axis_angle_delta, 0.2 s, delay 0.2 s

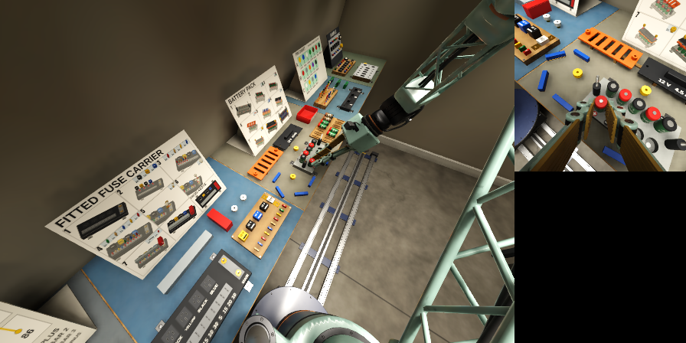R 627 318 909, -31 50 -81, 86 51 -2, 25. Base. Camera 41 252 1513, 50 34 -80, 57 -82 0

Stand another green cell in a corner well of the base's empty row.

position: 0.0 0.0 0.0; rotation: -0.50 -0.82 -0.26 0.1; gripper: 4.0
base: 0.0 0.0 0.0
